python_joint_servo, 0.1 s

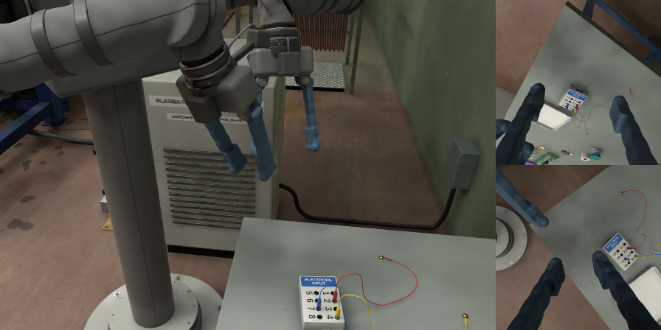R joints 89 24 -75 82 -118 103 -82, 602 -20 213, 6 35 -94, 95 27 16, 38. L joints 89 38 -81 112 -133 97 -156, 556 89 187, 35 -19 -92, 35 93 -6, 86. Camera 1034 -351 553, -68 51 -53, 60 80 -1
right.servo_j([1.547, 0.414, -1.304, 1.426, -2.055, 1.801, -1.428])
right.gripper.move(0.038)
left.servo_j([1.562, 0.670, -1.417, 1.950, -2.325, 1.700, -2.722])
left.gripper.move(0.086)

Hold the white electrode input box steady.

right.servo_j([1.492, 0.351, -1.271, 1.290, -2.104, 1.709, -1.249])
right.gripper.move(0.030)
left.servo_j([1.482, 0.637, -1.424, 1.842, -2.361, 1.533, -2.798])
left.gripper.move(0.083)
